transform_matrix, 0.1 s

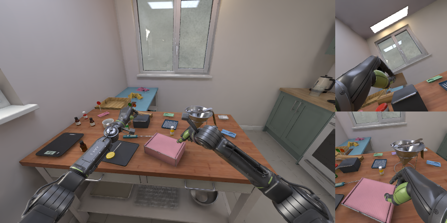R 580 -28 119, 26 58 -77, 91 -41 1, 19, tips 15 23 124, 15 71 125, 6 43 74, -10 40 66, -21 39 60. L 767 255 148, 86 -25 -45, -47 -1 -88, 0, tips 15 -41 124, 17 -51 126, 6 -45 63, -10 -42 56, -22 -42 51. Base. Camera 114 7 520, 88 6 -47, 7 -100 0
right matrix: 0.310 0.914 0.264 0.580 0.704 -0.407 0.582 -0.028 0.639 0.005 -0.769 0.119; gripper: 0.019; thumb: 0.015 0.023 0.124; index: 0.015 0.071 0.125; middle: 0.006 0.043 0.074; ring: -0.010 0.040 0.066; little: -0.021 0.039 0.060
left matrix: -0.213 -0.468 0.858 0.767 -0.969 -0.009 -0.246 0.255 0.123 -0.884 -0.451 0.148; gripper: 0.000; thumb: 0.015 -0.041 0.124; index: 0.017 -0.051 0.126; middle: 0.006 -0.045 0.063; ring: -0.010 -0.042 0.056; little: -0.022 -0.042 0.051
base: 0.000 0.000 0.000

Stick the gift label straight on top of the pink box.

right index: 0.015 0.070 0.125; ring: -0.010 0.041 0.066; little: -0.021 0.039 0.059
left matrix: -0.230 -0.468 0.853 0.762 -0.965 -0.002 -0.261 0.248 0.124 -0.883 -0.452 0.154; thumb: 0.016 -0.050 0.121; index: 0.019 -0.038 0.120; middle: 0.006 -0.044 0.064; little: -0.021 -0.042 0.051
